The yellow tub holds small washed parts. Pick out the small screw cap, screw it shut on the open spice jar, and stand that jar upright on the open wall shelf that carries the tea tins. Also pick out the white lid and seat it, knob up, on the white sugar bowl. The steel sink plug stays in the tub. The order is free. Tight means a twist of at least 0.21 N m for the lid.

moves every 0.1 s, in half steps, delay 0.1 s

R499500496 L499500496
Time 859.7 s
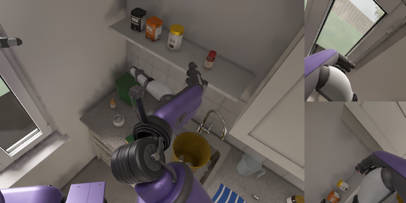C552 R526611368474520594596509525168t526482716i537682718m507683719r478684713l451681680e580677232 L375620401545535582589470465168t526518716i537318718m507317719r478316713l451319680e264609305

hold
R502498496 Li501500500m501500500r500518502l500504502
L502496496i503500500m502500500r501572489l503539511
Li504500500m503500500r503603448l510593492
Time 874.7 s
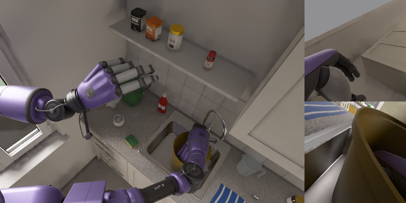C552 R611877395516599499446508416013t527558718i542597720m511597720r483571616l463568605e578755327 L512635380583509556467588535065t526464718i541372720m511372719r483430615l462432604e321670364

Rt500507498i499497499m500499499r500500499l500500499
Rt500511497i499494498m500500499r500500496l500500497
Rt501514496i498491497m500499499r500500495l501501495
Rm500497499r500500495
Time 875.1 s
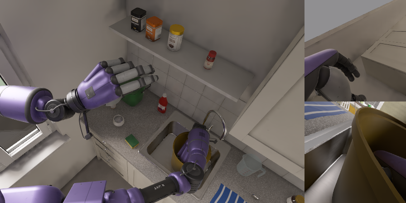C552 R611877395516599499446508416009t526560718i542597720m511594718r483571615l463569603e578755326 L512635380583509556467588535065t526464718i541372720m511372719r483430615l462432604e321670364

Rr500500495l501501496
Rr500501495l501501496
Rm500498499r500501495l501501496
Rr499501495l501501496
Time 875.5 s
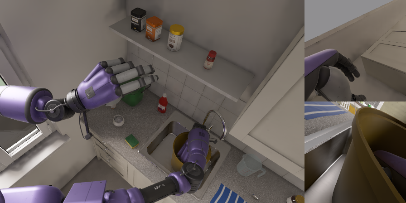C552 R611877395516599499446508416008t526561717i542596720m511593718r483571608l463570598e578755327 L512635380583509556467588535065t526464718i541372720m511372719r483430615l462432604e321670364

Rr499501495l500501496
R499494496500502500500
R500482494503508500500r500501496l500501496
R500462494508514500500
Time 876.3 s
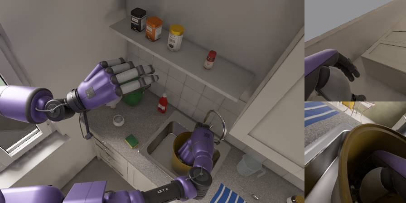C552 R611866395519598505436517425007t526562717i542596720m511594718r483573599l462573589e585745316 L512635380583509556467588535065t526464718i541372720m511372719r483430615l462432604e321670364

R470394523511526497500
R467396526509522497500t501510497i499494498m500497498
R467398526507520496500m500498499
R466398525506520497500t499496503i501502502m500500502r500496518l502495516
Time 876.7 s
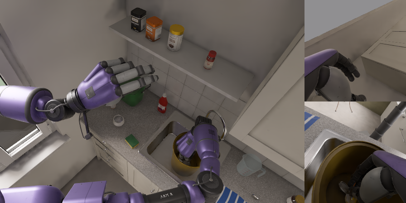C552 R605843401527596510424527440000t528570715i540590718m511591717r482575598l461573589e590731307 L512635380583509556467588535065t526464718i541372720m511372719r483430615l462432604e321670364

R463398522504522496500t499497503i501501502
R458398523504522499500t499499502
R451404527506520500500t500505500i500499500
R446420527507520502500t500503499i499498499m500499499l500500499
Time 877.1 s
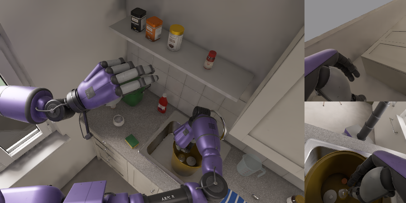C552 R597822406533594509418533454000t527568718i542592720m511592719r483571615l463568604e591725304 L512635380583509556467588535065t526464718i541372720m511372719r483430615l462432604e321670364

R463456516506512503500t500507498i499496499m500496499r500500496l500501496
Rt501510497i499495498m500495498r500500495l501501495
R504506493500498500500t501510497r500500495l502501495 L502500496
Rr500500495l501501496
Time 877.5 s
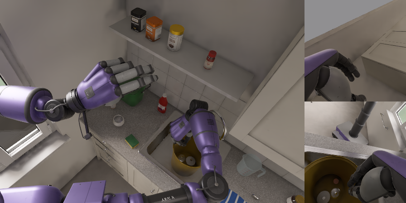C552 R589811410534594508414534463000t527572717i541590719m511590719r483571612l462569601e591723304 L511635380583509556467588535065t526464718i541372720m511372719r483430615l462432604e321670364

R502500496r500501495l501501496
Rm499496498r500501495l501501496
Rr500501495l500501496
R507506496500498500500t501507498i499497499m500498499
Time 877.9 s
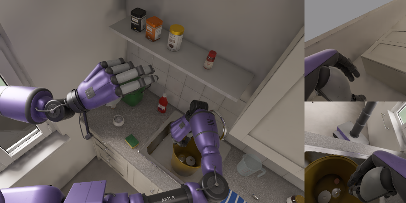C552 R589812410534594508414535462000t527573717i541590719m511590719r483571606l463570596e591723304 L512635380583509556467588535065t526464718i541372720m511372719r483430615l462432604e321671364

R523524495499490501500t500497499i500507500m500506500r500500502l501499502 L502498496
R537544495497482500500t499484500i501514501m500514500r500500507l501497505
R547562494497474500500t499478501i501522501m500514500r500499506l501496506
R550572494496470498500t500482501m500517501l500497505
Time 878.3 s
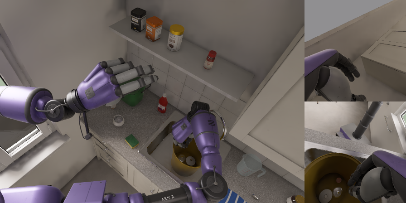C552 R594816410533594510417533455000t526569716i541596719m511595718r483571607l463570596e591725305 L512635380583509556467588535065t526464718i541372720m511372719r483430615l462432604e321671364

R550576494494468497500t500492501i499509500r499500504l500500503
R544576494494470494500r499500504l501500503
R537570492496474493500r500500504
R528564492497476491500r500500503l501501502
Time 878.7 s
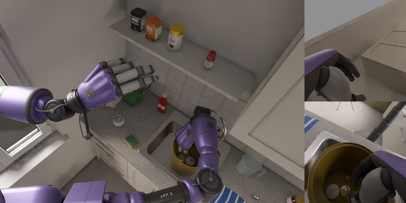C552 R604833410529595513429530436035t526551718i541612720m511612719r482570613l463567602e589733311 L512635380583509556467588535065t526464718i541372720m511372719r483430615l462432604e321671364

R521554493497480491500l500501502
R517544495499482493500
R513534496499486493500
R509526495499492496500
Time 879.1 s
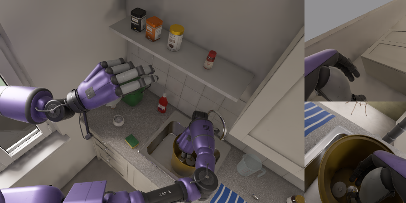C552 R610845409529594516442530425035t526551718i541612720m511612719r483570616l463568604e587739314 L512635380583509556467588535065t526464718i541372720m511372719r483430615l462432604e321670364

R502512496500496497500
hold
hold
hold
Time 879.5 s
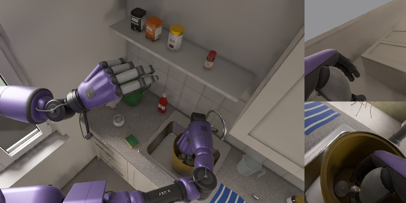C552 R611849409530594516446531422035t526551718i541612720m511612719r483570616l463568604e586740315 L512635380583509556467588535065t526464718i541372720m511372719r483430615l462432604e321671364

hold
R502524490499494499500
R502550482499486496500
R503572477499480496500
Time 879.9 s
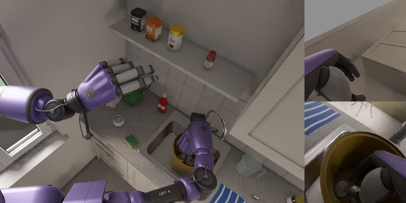C552 R611850408531594516447531421035t526551718i541612720m511612719r483570616l463568604e586741315 L512635380583509556467588535065t526464718i541372720m511372719r483430615l462432604e321671364

R507576482497478497500
R512572489494478500500
R514564495494480503500
R517550500496484504500
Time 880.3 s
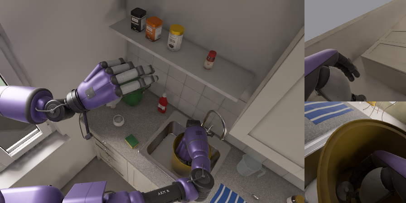C552 R613867405529594518461529413035t526551718i541612720m511612719r483570616l463568604e585746316 L512635380583509556467588535065t526464718i541372720m511372719r483430615l462432604e321671364

R516538502497488503500e466546552
R511526503497490503500e466538552
R508518503499494501500
R504508502
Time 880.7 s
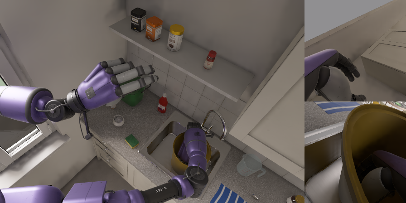C552 R616876406523596517469524408035t526551718i541612720m511612719r483570616l463568604e581753321 L512635380583509556467588535065t526464718i541372720m511372719r483430615l462432604e321671364

hold
hold
Rm501502502
Rt500505500i500495500m500499502
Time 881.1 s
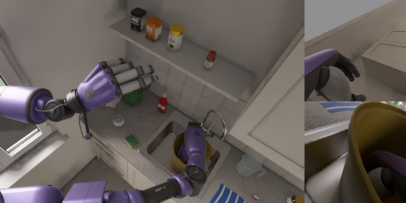C552 R616877407523596517470524408034t526551718i541612720m511610718r483570616l463568604e580754322 L512635380583509556467588535065t526464718i541372720m511372719r483430615l462432604e321671364

Rt500506500i500494500m500498502
Rt500506500i500494500m500497501
R501506499501500499500t500505500i500494500m500496501
Rt500500499i500494500m500496501
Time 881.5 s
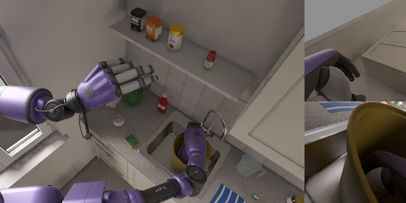C552 R616877406523596517470524408025t526556718i541607720m511608719r483570616l463568604e580753322 L512635380583509556467588535065t526464718i541372720m511372719r483430615l462432604e321671364

Rt500500499i500493499m500496500
R503506500501500499500i500493499m500495500
Ri500494500m500496500
Ri500496500m500496501
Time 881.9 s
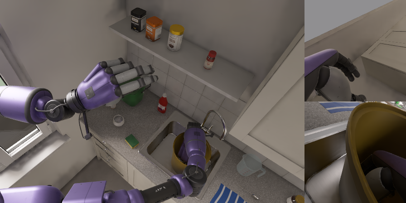C552 R616877406523596517470523407020t526556718i541599719m511604718r483570616l463568604e580754322 L512635380583509556467588535065t526464718i541372720m511372719r483430615l462432604e321671364

Ri500495500m500497501
Ri500496500m500496501
Rt500501500m500496501
Ri500501500m500496501
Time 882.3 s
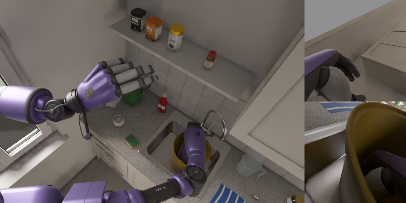C552 R616877406523596517471524407015t526555718i542593720m511600719r483570616l463568604e580753322 L511635380583509556467588535065t526464718i541372720m511372719r483430615l462432604e321671364

Rm500496501
Rm500496501
Rm500496501
Rt501506499i500497499m500501500r500500499l500500499
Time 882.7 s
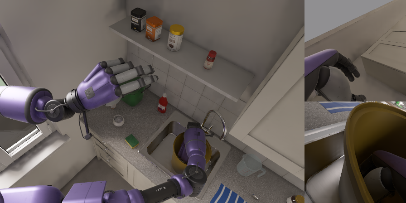C552 R616877406523596517471524407014t526554718i542594720m511594719r483570616l463568604e580753322 L511635380583509556467588535065t526464718i541372720m511372719r483430615l462432604e321671364

Rt501509498i499496499m500500499r500500496l501501497
Rt501512497i499495498m500500498r500500495l501501495
Rr500500495
Rm500499500r500500495l501501496
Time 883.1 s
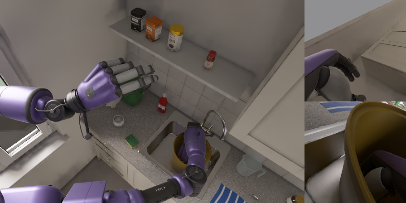C552 R616877407523596517471524408010t526557717i542593720m511593718r483571612l463569601e580753322 L512635380583509556467588535065t526464718i541372720m511372719r483430615l462432604e321671364

Rt501509498r500501495l501501496
Rr500501495l501501496
Rr500501495l501501496
Ri499495498r500501495l500501496
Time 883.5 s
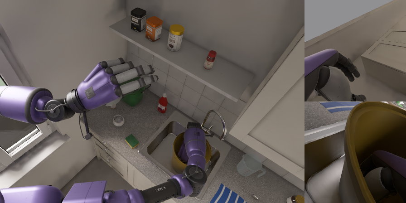C552 R617877407524596518471524408009t526557717i542593719m511592717r483571606l463570596e580753322 L512635380583509556467588535065t526464718i541372720m511372719r483430615l462432604e321671364

hold
R496502490497504503500r499501496l500501496
R492502486496508504500
R489502480493510504500r499502497l500502498
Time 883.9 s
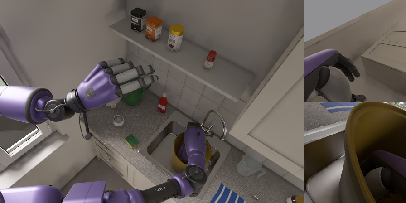C552 R616877406523596517469523408009t526557717i542593719m511592717r483572601l462571591e580754323 L512635380583509556467588535065t526464718i541372720m511372719r483430615l462432604e321671364

R488502476491512505500
R485502476491514508500
R484502474491514508500r500503499
R485502473490514507500
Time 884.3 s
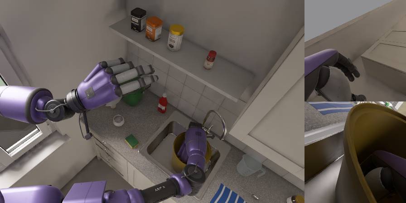C552 R614877402520597510461517410009t526558717i542593719m511592718r482573599l462573589e579755324 L512635380583509556467588535065t526464718i541372720m511372719r483430615l462432604e321671364

R486502474491514508500
R488500476493512507500
R491502481494510506500
R493502487
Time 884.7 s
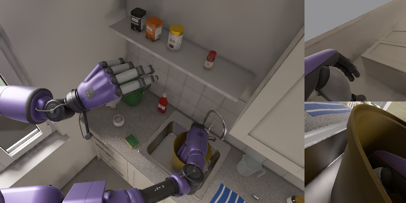C552 R611877397516599503451510413008t525558717i542593719m511593718r483576598l462573589e578757325 L512635380583509556467588535065t526464718i541372720m511372719r483430615l462432604e321671364

hold
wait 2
Rt501504499i499497499
Rt500499500i500499500m500499500l500500501
Rt500498500i500502500m500502500l500500501
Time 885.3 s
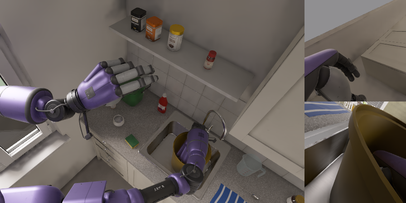C552 R610877396514599501449508414009t525558717i542594719m511593718r483576598l461573589e577757326 L512635380583509556467588535065t526464718i541372720m511372719r483430615l462432604e321671364

Rt500497500i500503500m500503500l501500500
Rt500497500i500504500m500505500l501500500
Rt500497500i500503500
Rt501500500i500502500m500504501
Rt500503500m500503501
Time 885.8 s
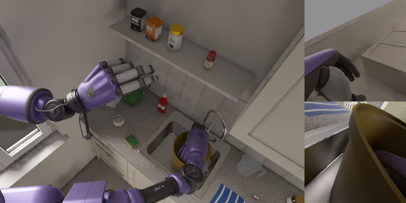C552 R610877396514599501449508414017t525554717i542597719m511597718r483576598l461573590e577758326 L512635380583509556467588535065t526464718i541372720m511372719r483430615l462432604e321671364

Rt500505500
R501500499r501500500l499500500
Rt501505500i499495500m500498501r501495517l501495515
R500502497t501500500
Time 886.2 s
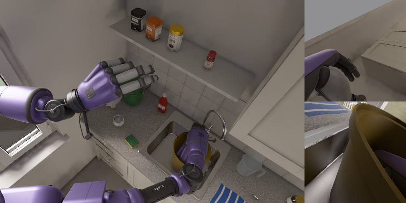C552 R610877396514599501449508414015t525558717i542598719m511599718r483576598l461573590e577758326 L512635380583509556467588535065t526464718i541372720m511372719r483430615l462432604e321671364

Ri499495500m500496501r499497514l502497512
Ri500501500m500496501
Rm500496501
Ri500499500m500499500
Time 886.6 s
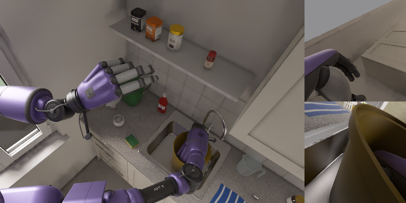C552 R610877396514599501449508414013t526556718i542595720m511596719r483571615l463568605e577758326 L512635380583509556467588535065t526464718i541372720m511372719r483430615l462432604e321671364

Rt501508499i499495499m500499499r500500499l501500498
Rt501513497i499493498m500497498r500500495l501501495
Rt501516496i498493497m500495497
Ri498493497m500496498r500500495l501501496
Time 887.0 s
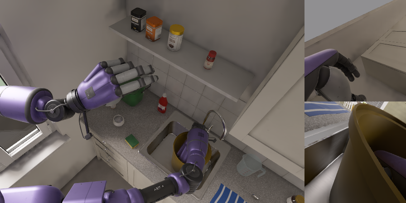C552 R610877396514599501449508414011t526557718i542594720m511594718r483571614l463569603e577758326 L512635380583509556467588535065t526464718i541372720m511372719r483430615l462432604e321671364

Ri498491497r500500495l501501496
Rt503513497i498490497r500501495l501501496
Rr500501495l501501496
Rr499501495l500501496
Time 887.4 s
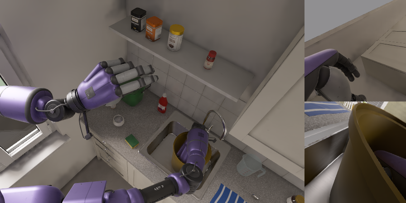C552 R610877396514599501449508414007t525560717i542595720m511591717r483571607l463570597e577758326 L512635380583509556467588535065t526464718i541372720m511372719r483430615l462432604e321671364

hold
R500494494501502501500m500499500r499501495l500501496
R503482492506508500500
R506464492510514499500i497489496r500502497l500501497
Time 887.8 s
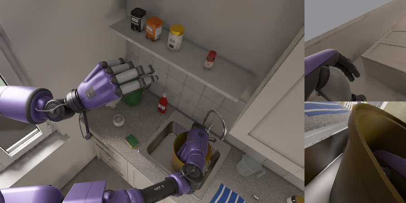C552 R610877396514599501449508415007t525560717i542595720m511591717r483571602l462572592e577757326 L512635380583509556467588535065t526464718i541372720m511372719r483430615l462432604e321671364

R506444492514518500500
R499424496518522502500t504512497r500503498
R491410503520524500500
R484402512520520500500
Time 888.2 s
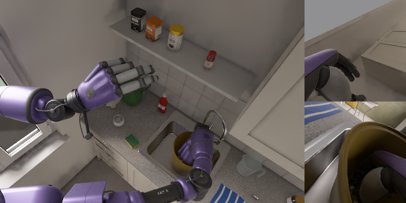C552 R610867396518598509439518423007t525561717i542595720m511592718r483573599l461573590e585747314 L512635380583509556467588535065t526464718i541372720m511372719r483430615l462432604e321671364

R478402521518518502500
R475404524513516502500
R474406522508516500500
R473406521507516496500
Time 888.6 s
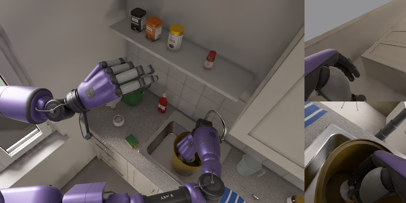C552 R606846401523595518429530436007t525561717i542595720m511592718r483575598l461573589e591729304 L512635380583509556467588535065t526464718i541372720m511372719r483430615l462432604e321671364

R473404521504518493500
R471404519502518493500
R468406519499518493500
R461412520499520496500
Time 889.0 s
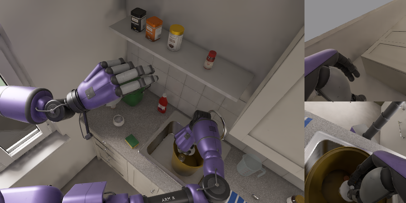C552 R600826406532593518424536446007t525561717i542595720m511592718r483575598l461573589e592722301 L512635380583509556467588535065t526464718i541372720m511372719r483430615l462432604e321671364

R450420523501522499500
R437432524504522504500t505512497i497488496m500499500r499501499
R427444525507520510500
R420456527510520513500
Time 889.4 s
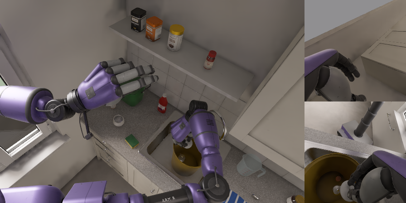C552 R589809411536592512417538459007t525561717i542595720m511592718r483575598l461573589e592723303 L512635380583509556467588535065t526464718i541372720m511372719r483430615l462432604e321671364

R417468524514518514500
R413476525517518517500
R412480526518520519500
R410484528517520520500
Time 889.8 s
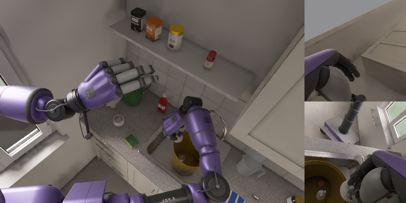C552 R571803418530594515409533475007t525560717i542595720m511592718r482575598l461573589e592722302 L512635380583509556467588535065t526464718i541372720m511372719r483430615l462432604e321671364

R412490529514520517500
R412490532511522514500e491538537
R409492535508524514500
R406490538507526513500
